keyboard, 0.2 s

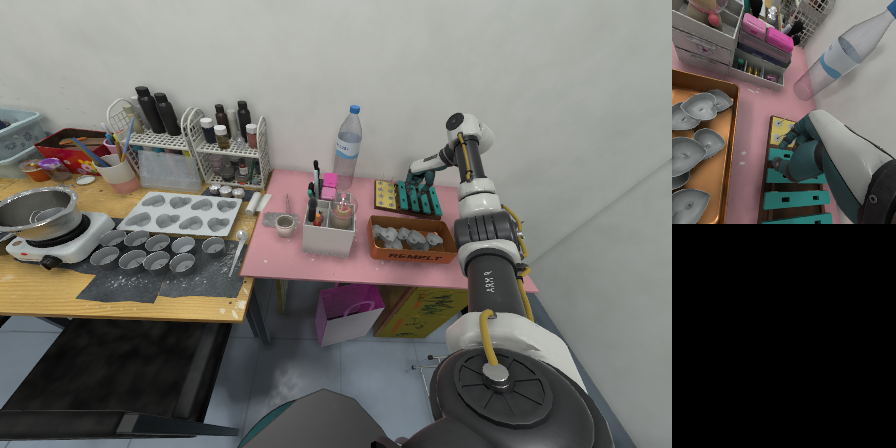R 321 430 591, 10 99 -10, -87 13 47, 5, tips 15 32 124, 15 61 125, 6 43 74, -10 40 66, -22 39 59. Base. Head -38 36. Camera 543, 9 72 69, 99 -13 0

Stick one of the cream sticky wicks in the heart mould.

> f1 w1 B 5 -21 1.0
